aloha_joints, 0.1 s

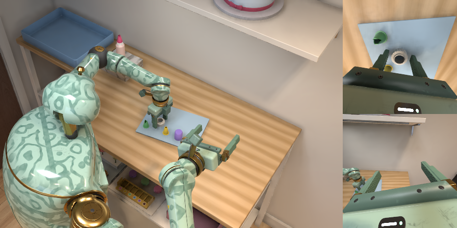R joints 85 59 -28 132 -130 73 2, 476 -178 463, 80 59 -11, 59 -76 26, 110. L joints 87 58 -89 109 -130 100 141, 463 286 23, 0 -1 -100, 86 51 -1, 58. Torso joints 288. Base. Camera 87 -813 1345, 24 63 -74, 94 -33 3
[1.526, 1.020, -1.551, 1.908, -2.261, 1.751, 2.460, 0.52, 1.482, 1.037, -0.488, 2.305, -2.265, 1.271, 0.032, 1.00, 0.288, 0.000, 0.000, 0.000]

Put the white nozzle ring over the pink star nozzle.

[1.526, 1.019, -1.549, 1.910, -2.262, 1.754, 2.470, 0.32, 1.481, 1.037, -0.488, 2.305, -2.265, 1.271, 0.032, 1.00, 0.288, 0.000, 0.000, 0.000]
